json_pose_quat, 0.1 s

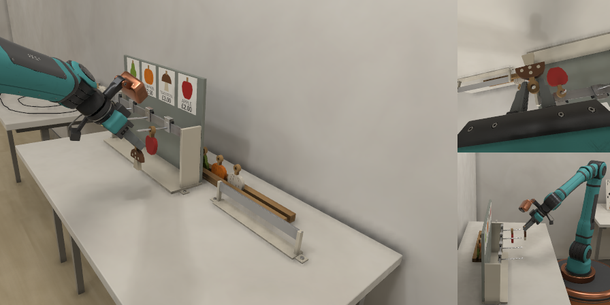R 579 170 938, 63 -22 -74, 33 94 0, 22. Camera -36 -448 1271, 81 45 -38, 50 -86 7
{"arm": {"position": [0.579, 0.170, 0.938], "rotation": [0.353, 0.156, 0.920, -0.062], "gripper": 0.022}}

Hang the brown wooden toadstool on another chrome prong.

{"arm": {"position": [0.584, 0.236, 0.938], "rotation": [0.347, 0.155, 0.923, -0.059], "gripper": 0.000}}
